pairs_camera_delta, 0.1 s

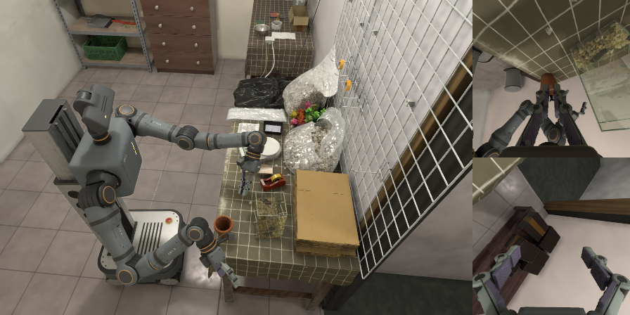R -22 439 1031, 48 85 20, 47 -6 -88, 106. L 30 142 1228, -25 96 15, 82 30 -49, 7. Camera 1132, 0 -67 -75

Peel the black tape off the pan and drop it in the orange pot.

R: position x=+0 y=+0 z=+0 grip=+1 | L: position x=-25 y=+34 z=-24 rotation rx=-9.8 ry=-4.9 rz=+5.8 grip=+1
